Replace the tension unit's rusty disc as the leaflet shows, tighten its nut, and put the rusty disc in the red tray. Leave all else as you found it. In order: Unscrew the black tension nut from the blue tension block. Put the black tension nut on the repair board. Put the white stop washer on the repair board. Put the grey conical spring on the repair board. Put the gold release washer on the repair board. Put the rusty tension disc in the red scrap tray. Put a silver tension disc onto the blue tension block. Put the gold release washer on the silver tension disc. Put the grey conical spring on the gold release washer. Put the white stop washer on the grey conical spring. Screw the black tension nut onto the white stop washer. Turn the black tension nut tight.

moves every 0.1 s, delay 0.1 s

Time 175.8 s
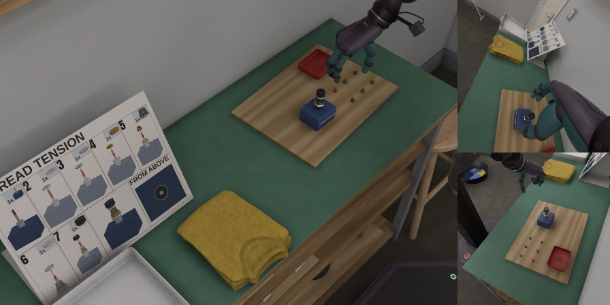C550 R575743520500600500406500467063t515508624i524586626m506586625r490540566l479539560e679653523

hold
hold
hold
hold
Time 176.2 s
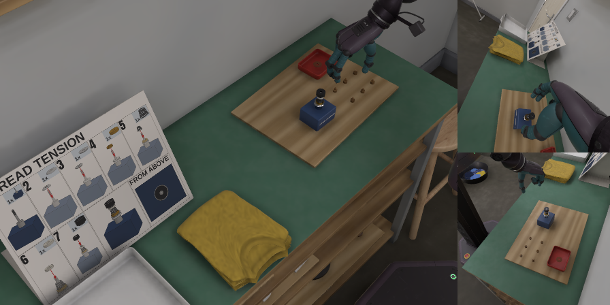C550 R575743520500600500406500467063t515508624i524586626m506586625r490540566l479539560e679653523

done
